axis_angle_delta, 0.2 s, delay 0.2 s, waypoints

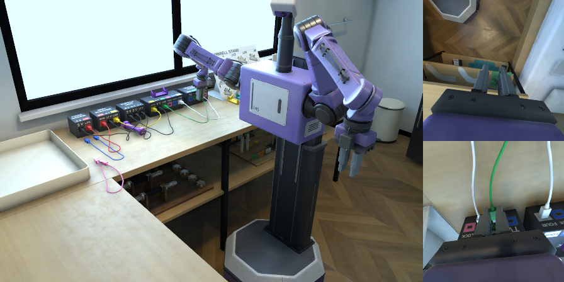R -76 -707 58, 0 -20 -98, 100 1 0, 15. L 330 486 277, 0 0 -100, 0 100 0, 24. Base. Camera 1181 923 801, -57 -69 -45, -77 64 0

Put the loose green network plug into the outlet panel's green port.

right position: 0.0 -1.8 -0.1; rotation: -0.11 -0.76 -0.64 0.5; gripper: 0.0
left position: 0.0 0.0 0.0; rotation: -0.40 -0.91 -0.14 0.6
base: 0.0 0.0 0.0
